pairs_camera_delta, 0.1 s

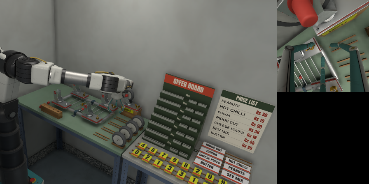R -173 135 1739, -13 71 69, -2 70 -72, 64, tips 0 -43 200, 31 18 199, -31 18 199. Base. Camera 981, 13 -88 -45

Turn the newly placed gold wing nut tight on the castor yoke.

position x=-23 y=+3 z=-11 rotation rx=-0.1 ry=-0.1 rz=+0.1 grip=-4 thumb thumb_x=+0 thumb_y=+7 thumb_z=-1 index index_x=-1 index_y=+0 index_z=+0 middle middle_x=+1 middle_y=+0 middle_z=+0 | base forward=+0 left=+0 turn_left=+0.0
